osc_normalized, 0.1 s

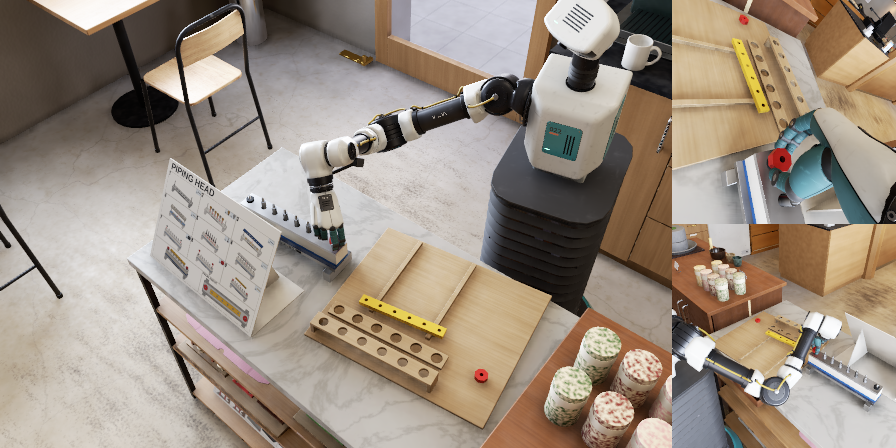R 500 -431 925, 0 0 -100, 74 67 0, 22, tips 16 28 123, 23 65 124, 7 66 124, -10 40 60, -21 40 54. Base. Camera 1431 195 2160, -57 -38 -73, -50 86 -6

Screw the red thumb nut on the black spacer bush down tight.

[-0.001, 0.001, 0.003, 0.004, 0.007, -0.237, 0.84, 0.000, 0.000, 0.000, 0.000, 0.000, 0.000, 0.000, 0.000, 0.000, 0.000, 0.000, 0.000, -0.002, 0.005, -0.007, 0.000, 0.000, 0.000]
